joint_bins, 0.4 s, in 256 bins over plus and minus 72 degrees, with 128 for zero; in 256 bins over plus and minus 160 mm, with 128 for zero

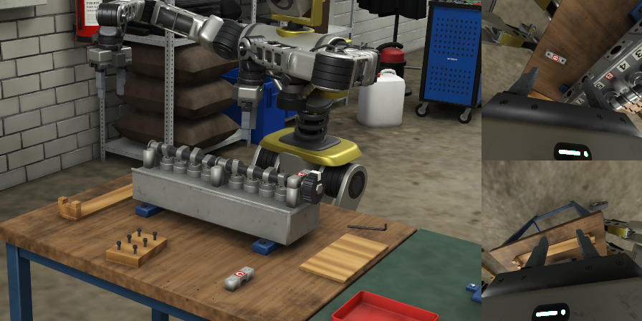R joints 132 70 -123 109 -76 92 -55, 391 -349 225, 0 0 -100, -100 0 0, 54. L joints 98 24 -87 131 99 -89 -132, 264 41 181, 0 -2 -100, 86 52 -1, 88. Torso joints 395. Base. Camera 1742 1293 738, -72 -62 -31, -66 75 4

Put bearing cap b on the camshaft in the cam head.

128 128 128 128 128 128 128 126 117 118 113 125 108 135 118 203 127 128 128 128
